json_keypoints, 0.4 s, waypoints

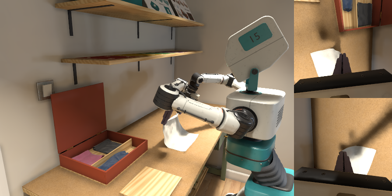R 521 -108 147, 38 15 -91, -90 -16 -40, 2. L 483 133 154, 41 -2 -91, 90 15 40, 2. Base. Camera -179 1092 596, 62 -75 -25, -77 -63 -1
{"right": {"points": [475.7, -126.0, 256.7, 531.6, -105.8, 151.9, 511.4, -109.3, 142.8]}, "left": {"points": [433.9, 135.0, 263.5, 493.1, 134.8, 158.6, 473.3, 131.5, 149.7]}, "base": [0.0, 0.0, 0.000]}

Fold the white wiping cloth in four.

{"right": {"points": [474.8, -127.0, 253.6, 531.0, -106.6, 148.9, 509.1, -110.1, 139.2]}, "left": {"points": [432.1, 134.1, 260.2, 492.3, 134.2, 155.8, 471.2, 130.6, 146.3]}, "base": [0.0, 0.1, 0.000]}
